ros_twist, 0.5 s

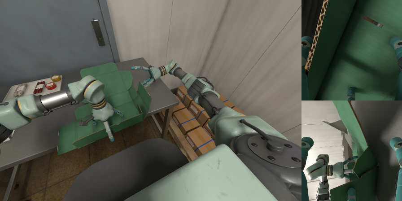R 625 -192 100, 7 98 -20, -53 -13 -84, 142, tips 0 -82 147, 70 41 146, -71 41 147. L 438 40 20, -11 0 -99, 53 84 -6, 142, tips 0 82 147, 71 -41 147, -70 -42 148. Base. Camera 95 -35 527, 60 -28 -75, -42 -91 0

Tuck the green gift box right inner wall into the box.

right_twist: {linear: {x: -0.007, y: 0.107, z: 0.011}, angular: {x: 0.19, y: -0.17, z: 0.11}}
right_gripper: {position: 0.142}
right_thumb: {thumb_x: 0.000, thumb_y: 0.000, thumb_z: 0.000}
right_index: {index_x: 0.000, index_y: 0.000, index_z: 0.000}
right_middle: {middle_x: 0.000, middle_y: 0.000, middle_z: 0.000}
left_twist: {linear: {x: 0.000, y: 0.000, z: 0.000}, angular: {x: 0.00, y: 0.00, z: 0.00}}
left_gripper: {position: 0.132}
left_thumb: {thumb_x: 0.000, thumb_y: 0.001, thumb_z: 0.002}
left_index: {index_x: 0.000, index_y: 0.000, index_z: 0.000}
left_middle: {middle_x: -0.002, middle_y: 0.003, middle_z: -0.003}
cmd_vel: {linear: {x: 0.000, y: 0.000}, angular: {z: 0.000}}
